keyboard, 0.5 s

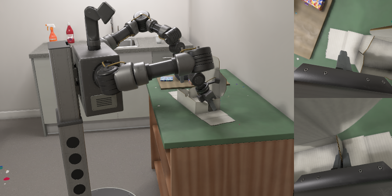R 328 631 1495, 47 87 16, 32 0 -95, 3. L 192 561 1772, 15 99 5, 33 0 -94, 0. Base. Camera 652, -1 35 94, 100 4 0

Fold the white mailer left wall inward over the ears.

R> z2 L> a22 f63 w68 k3 j7
